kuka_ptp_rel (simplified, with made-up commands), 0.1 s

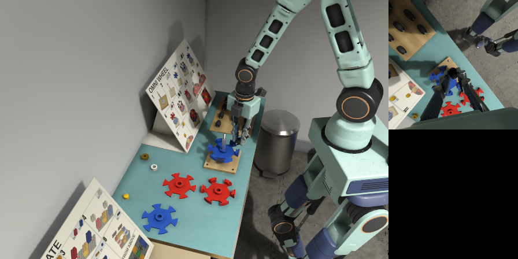R joints 39 23 8 135 -9 22 -67, 316 -179 110, 0 0 -100, -69 73 -1, 21. Torso joints 410. Base. Camera 603 796 996, -10 -76 -65, -99 12 0

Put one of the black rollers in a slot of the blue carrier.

PTP_REL {A1 -2.21, A2 0.50, A3 -0.21, A4 -0.14, A5 0.51, A6 -0.45, A7 3.22}
GRIP(0.0)
